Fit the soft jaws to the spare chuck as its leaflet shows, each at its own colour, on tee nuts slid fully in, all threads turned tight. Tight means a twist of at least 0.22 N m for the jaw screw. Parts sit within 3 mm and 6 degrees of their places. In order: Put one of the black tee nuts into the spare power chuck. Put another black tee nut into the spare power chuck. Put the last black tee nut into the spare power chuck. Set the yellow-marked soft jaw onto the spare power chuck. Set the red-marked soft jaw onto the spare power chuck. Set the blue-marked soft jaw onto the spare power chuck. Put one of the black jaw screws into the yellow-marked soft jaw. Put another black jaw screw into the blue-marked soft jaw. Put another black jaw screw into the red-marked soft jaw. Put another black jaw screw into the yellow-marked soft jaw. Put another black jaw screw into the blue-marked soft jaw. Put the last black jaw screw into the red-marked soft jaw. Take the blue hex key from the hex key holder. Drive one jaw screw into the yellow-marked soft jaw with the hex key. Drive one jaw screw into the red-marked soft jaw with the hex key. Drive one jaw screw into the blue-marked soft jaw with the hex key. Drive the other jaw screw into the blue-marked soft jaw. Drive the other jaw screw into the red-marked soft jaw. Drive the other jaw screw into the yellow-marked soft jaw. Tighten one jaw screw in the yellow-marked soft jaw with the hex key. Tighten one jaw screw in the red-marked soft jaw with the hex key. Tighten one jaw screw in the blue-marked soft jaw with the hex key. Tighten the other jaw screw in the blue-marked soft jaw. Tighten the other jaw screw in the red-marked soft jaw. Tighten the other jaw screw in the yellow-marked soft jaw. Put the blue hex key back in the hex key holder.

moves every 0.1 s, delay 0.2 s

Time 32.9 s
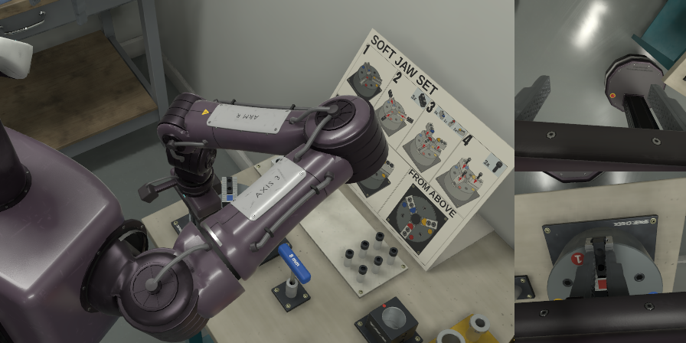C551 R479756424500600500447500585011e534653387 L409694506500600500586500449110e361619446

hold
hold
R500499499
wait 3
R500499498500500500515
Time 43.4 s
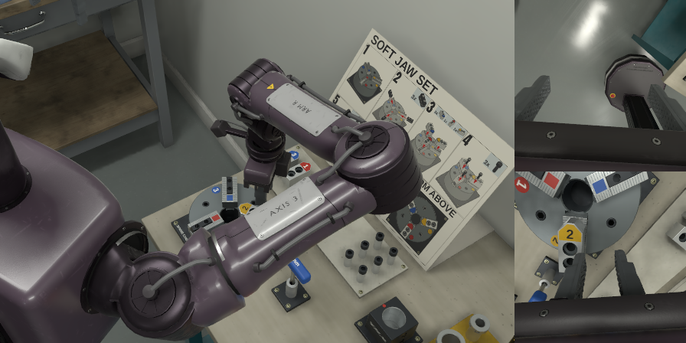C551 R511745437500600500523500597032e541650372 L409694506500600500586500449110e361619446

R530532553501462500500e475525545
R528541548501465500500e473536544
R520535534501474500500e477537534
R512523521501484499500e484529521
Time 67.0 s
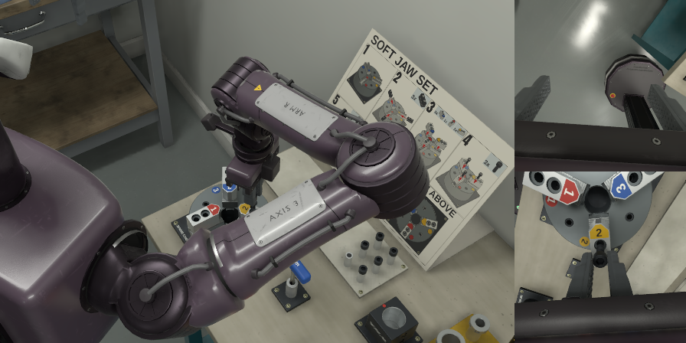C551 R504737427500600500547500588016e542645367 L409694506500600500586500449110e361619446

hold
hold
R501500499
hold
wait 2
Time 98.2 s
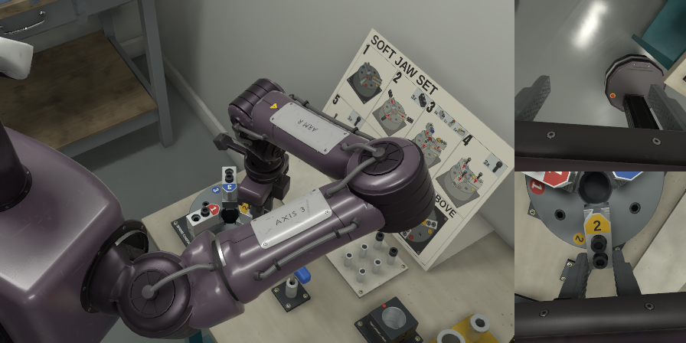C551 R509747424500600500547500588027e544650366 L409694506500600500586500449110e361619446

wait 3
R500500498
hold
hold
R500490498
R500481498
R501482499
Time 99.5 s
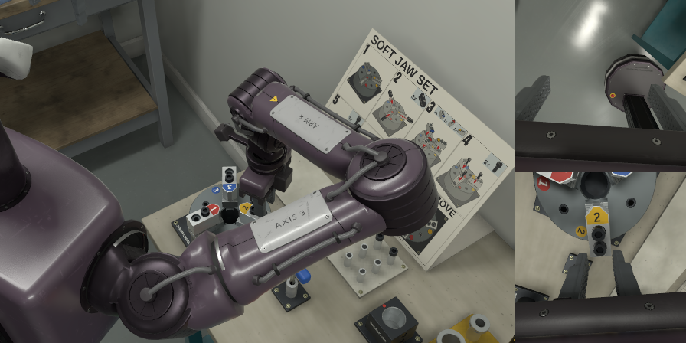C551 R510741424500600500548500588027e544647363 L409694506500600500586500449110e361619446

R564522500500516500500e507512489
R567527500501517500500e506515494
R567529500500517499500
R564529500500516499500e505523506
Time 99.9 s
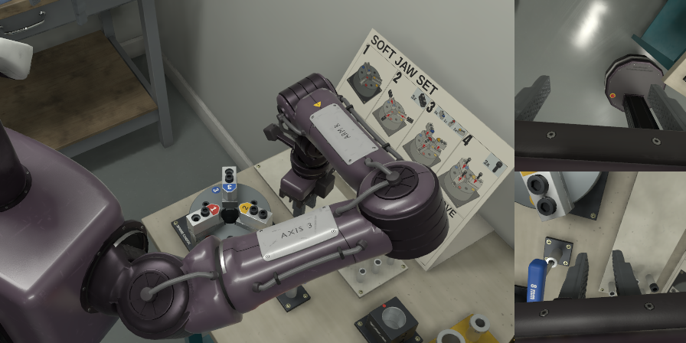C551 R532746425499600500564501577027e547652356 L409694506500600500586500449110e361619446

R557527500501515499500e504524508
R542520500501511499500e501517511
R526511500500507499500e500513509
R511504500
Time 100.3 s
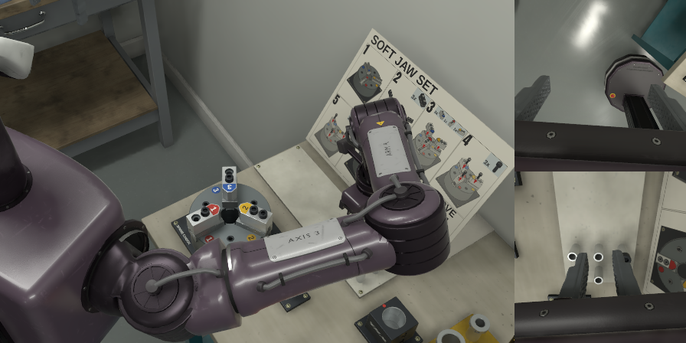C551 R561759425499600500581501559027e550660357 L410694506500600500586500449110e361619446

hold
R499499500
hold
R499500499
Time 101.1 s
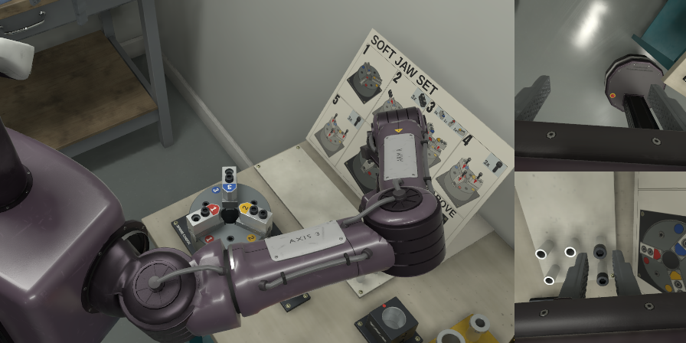C551 R568763425500600500584500554027e550664359 L410694506500600500586500449110e361619446

R499505499
R499502499
hold
R499500499501501500474
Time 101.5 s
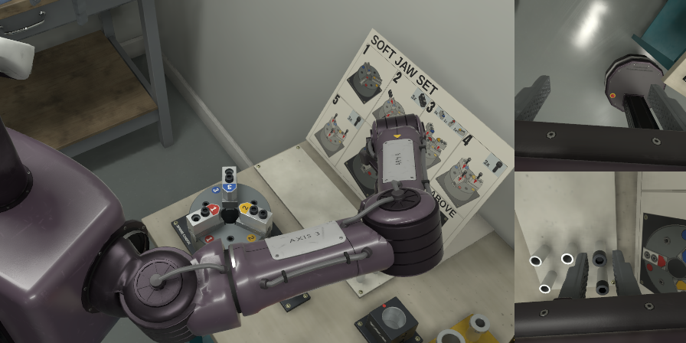C551 R568767425500600500584500554027e550666360 L410694506500600500586500449110e361619446

hold
R499499499500500500500
hold
hold
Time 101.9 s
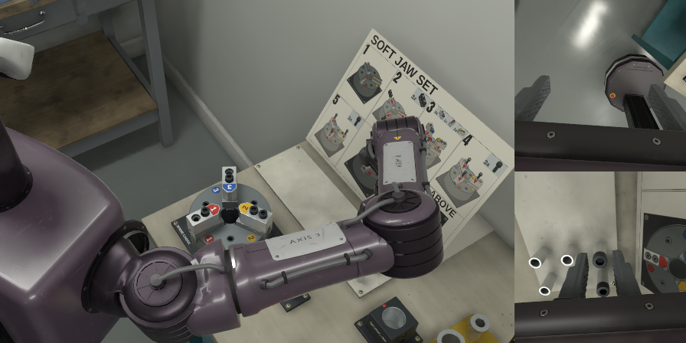C551 R568768425500600500585500553027e550666359 L410694506500600500586500449110e361619446

hold
hold
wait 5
R498488499
R498476499
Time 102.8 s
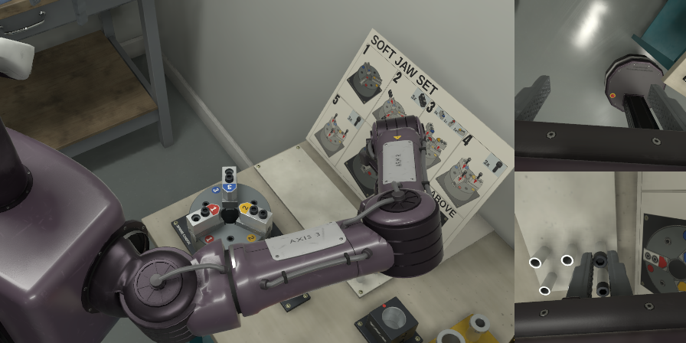C551 R568768425500600500585500553016e550666360 L410694506500600500586500449110e361619446

R499463499
R496454500
R486450503500503500500e496479500
R474452508499505500500e494478504
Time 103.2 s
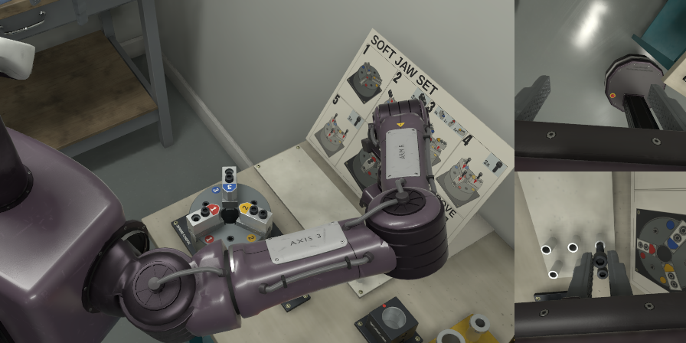C551 R567755426500600501585500553016e550662357 L410694506500600500586500449110e361619446

R458460513499508500500e490474512
R446471517500510500500e487473517
R441485519500511500500e488482522
R439496519500512501500e489492526
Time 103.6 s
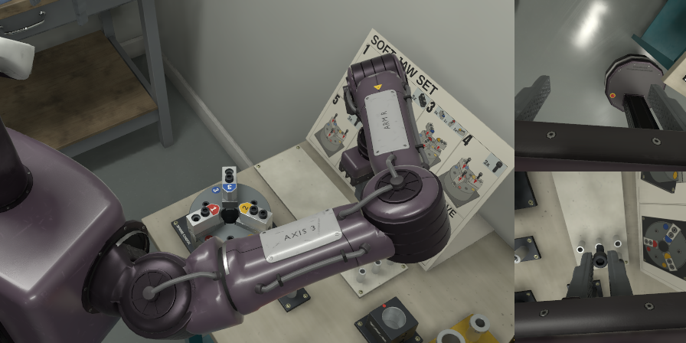C551 R553737430501600500590499544016e548652357 L410694506500600500586500449110e361619446

R439500519500512501500e486492530
R440500519500512501500e483492532
R440500518500512501500e482497534
R440501518500512500500e479496535
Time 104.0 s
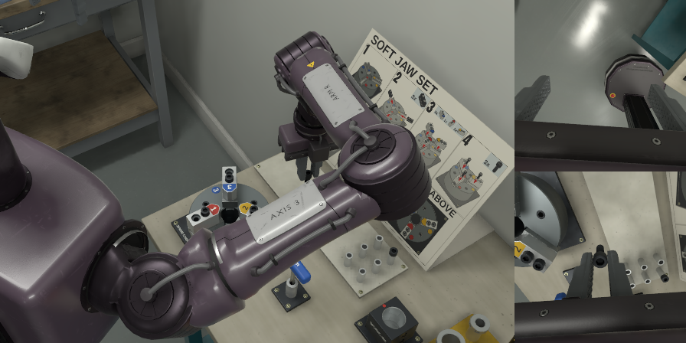C551 R527734439501600500596499528016e542646367 L409694506500600500586500449110e361619446

R443500518501511500500e475493534
R448500516501511501500e475497531
R462500511500508501500
R477499506500505501500
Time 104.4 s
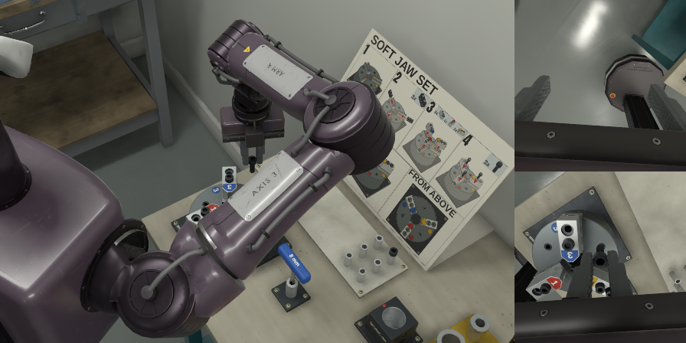C551 R501735448501600500599499510016e533643382 L409694506500600500586500449110e361619446

R491499502
hold
hold
hold
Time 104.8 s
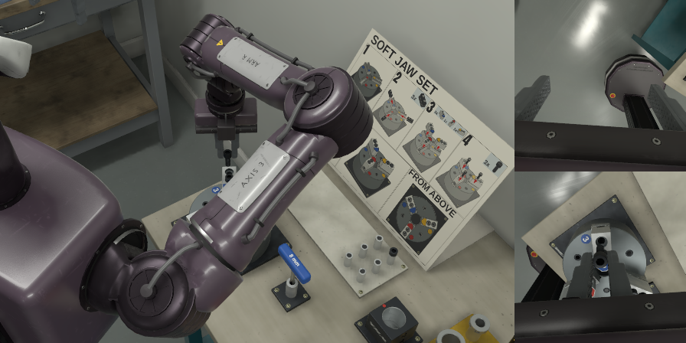C551 R492735451500600500600500503016e527643388 L409694506500600500586500449110e361619446

hold
hold
hold
hold
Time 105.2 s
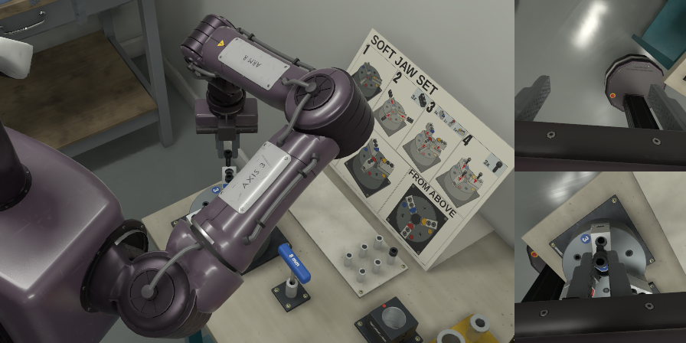C551 R492735451500600500600500504016e527643388 L409694506500600500586500449110e361619446

hold
R501509498
R501518498
R500518499
R500514499
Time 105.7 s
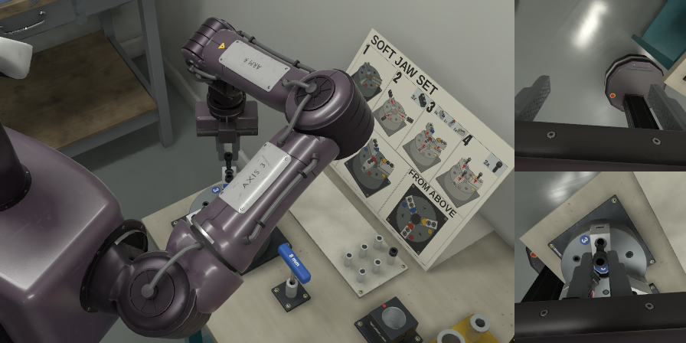C551 R492738451500600500600500504016e527644389 L409694506500600500586500449110e361619446

R500512498
R500512498
R500510498
R501506499
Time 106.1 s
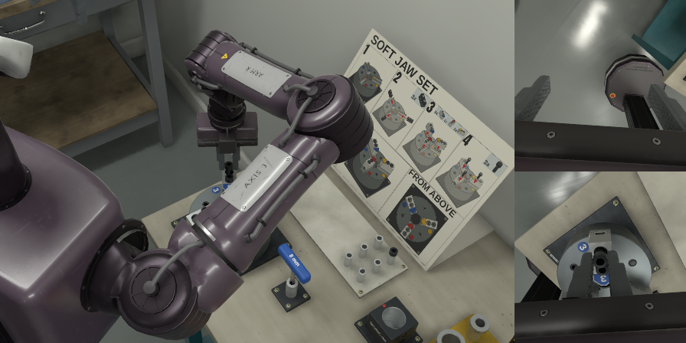C551 R492745451500600500600500504016e528648390 L409694506500600500586500449110e361619446

R501504499
R500502498
R500501498
R500501498500500500500
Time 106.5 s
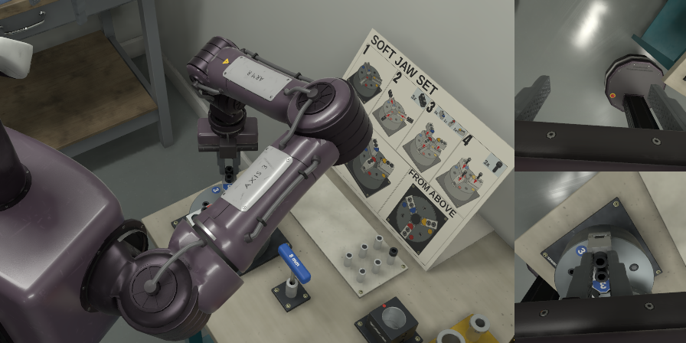C551 R492747451500600500600500504016e528650391 L409694506500600500586500449110e361619446

hold
hold
R500499499
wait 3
R500500498501500500510
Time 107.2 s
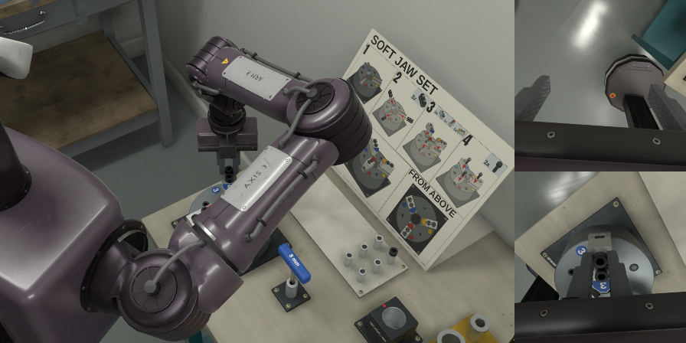C551 R492747451500600500600500504016e528650392 L409694506500600500586500449110e361619446

hold
R501500498500500500500
hold
R500499499
hold
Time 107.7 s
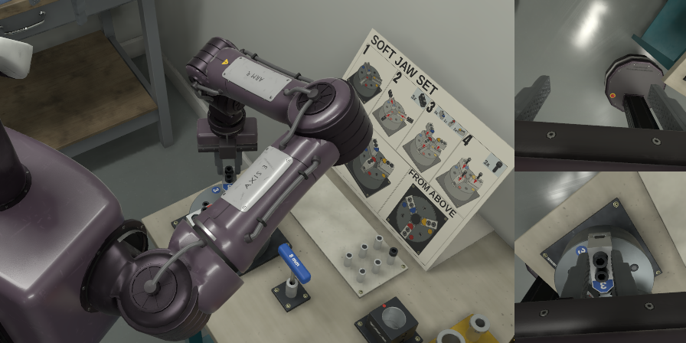C551 R492747451500600500600500504026e528650391 L409694506500600500586500449110e361619446

hold
R500491498
R500485497
R501488497
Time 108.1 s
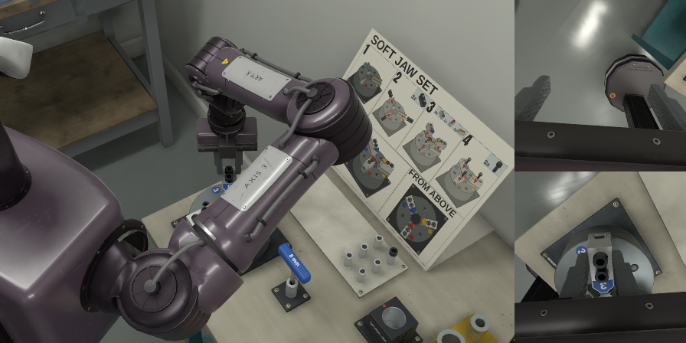C551 R492747451500600500600500504026e528650391 L409694506500600500586500449110e361619446

R504494497500499500500
R514497493500494500500
R528499487500488500500
R545502480500481500500e518495474
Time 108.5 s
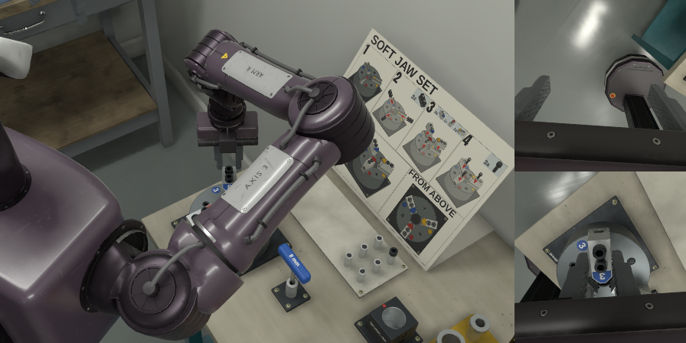C551 R493743451500600500600500504026e529648390 L409694506500600500586500449110e361619446

R557505475500475500500e521495467
R562509472500472500500e521499466
R563513472500471500500e522510466
R564518472500471500500e523523468
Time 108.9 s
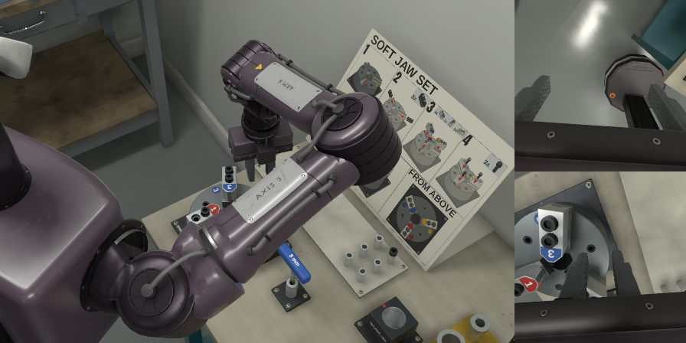C551 R511744443500600500595500532026e537646378 L409694506500600500586500449110e361619446

R564523472500471500500e521528469
R564524472500471499500e516525473
R564523471500471499500e511521478
R561519473500472499500e508520483
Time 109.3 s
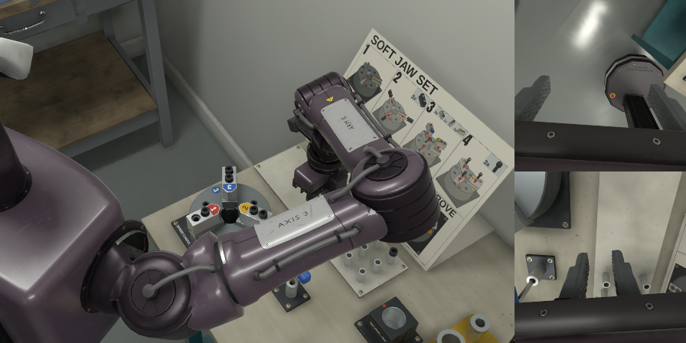C551 R539752431499600500572500569026e547654362 L409694506500600500586500449110e361619446

R554515475500475499500e505517489
R540509482500481499500e503512494
R524505489500488499500e502510498
R510502495500494499500
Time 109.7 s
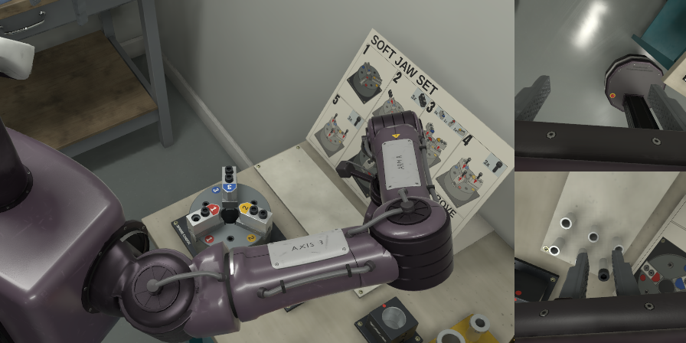C551 R567761419499600500538500593026e551662352 L410694506500600500586500449110e361620446

hold
R499498500
hold
hold
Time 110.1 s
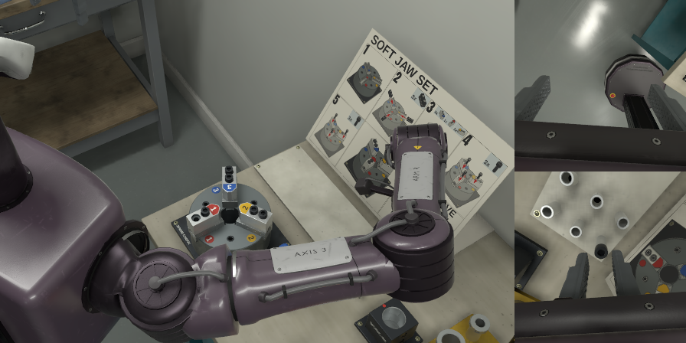C551 R573763416500600500527500596026e551665351 L410694506500600500586500449110e361619446

hold
R498499500
hold
hold
hold
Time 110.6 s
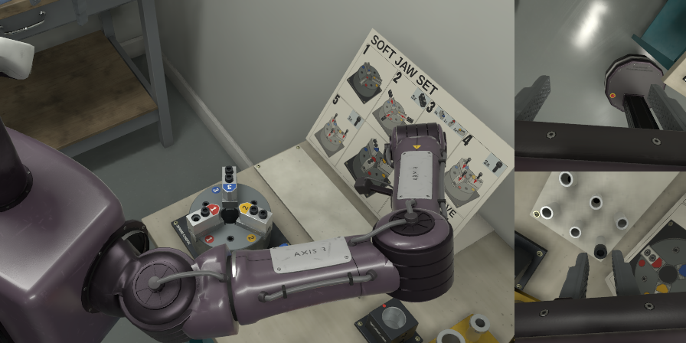C551 R573763416500600500527500596026e551665351 L410694506500600500586500449110e361619446

R499504499
R499509499
R499510500
R499508500
R499505499
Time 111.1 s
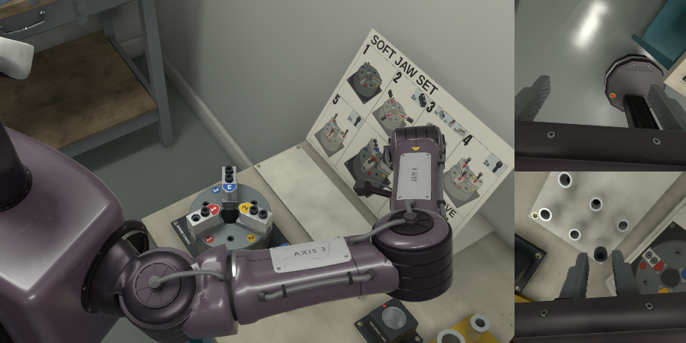C551 R573765416500600500527500596026e551665351 L410694506500600500586500449110e361619446

R499502499
hold
R499500499
R499500499500500500474
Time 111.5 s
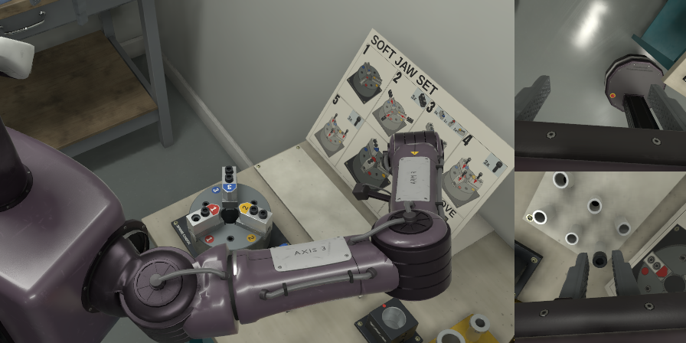C551 R573768417500600500527500596026e551667352 L410694506500600500586500449110e361619446

hold
hold
hold
hold
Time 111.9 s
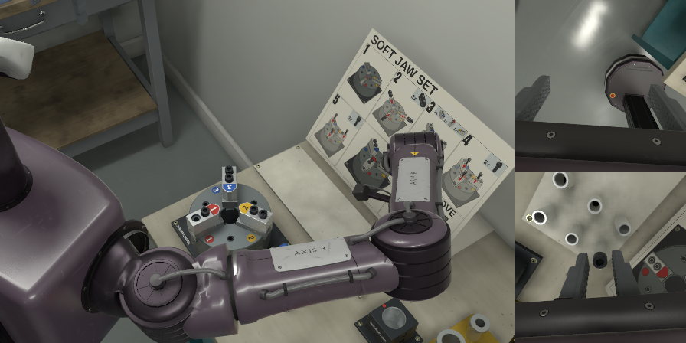C551 R573768417500600500527500596026e551667352 L410694506500600500586500449110e361619446

hold
hold
hold
R499488499
R499476499
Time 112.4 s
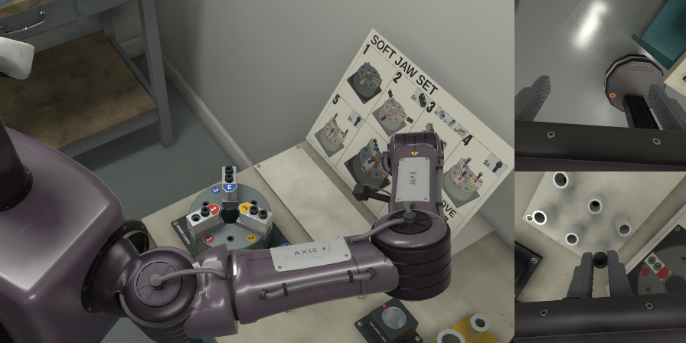C551 R573768417500600500527500596016e551667352 L410694506500600500586500449110e361619446

R498463500
R495454500
R485449500500497500500
R472451501500493500500e496479494
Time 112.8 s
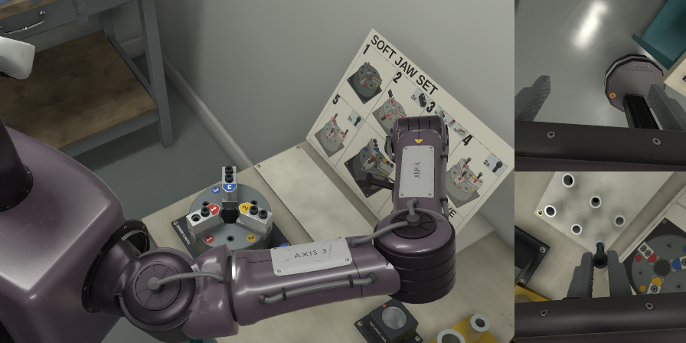C551 R573756417500600500527500596015e551664350 L410694506500600500586500449110e361619446

R455460502500489500500e494475497
R442472503499486501500e493475501
R436485503499484501500e493480507
R434495503500484500500e494487513
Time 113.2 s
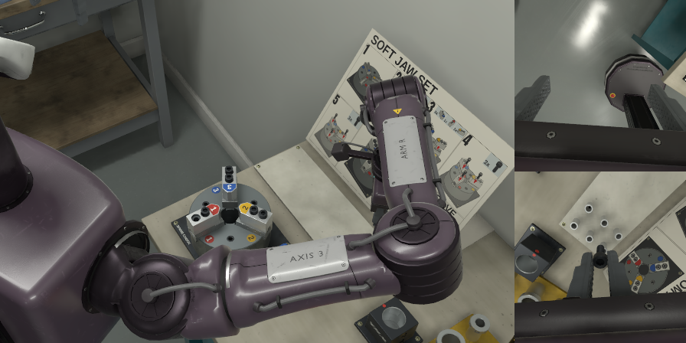C551 R558737418501600501515499599015e550654345 L410694506500600500586500449110e361619446

R434500503500484500500e495492517
R434501504500483501500e494492523
R434501504500483501500e492492529
R434501503500484501500e490491532
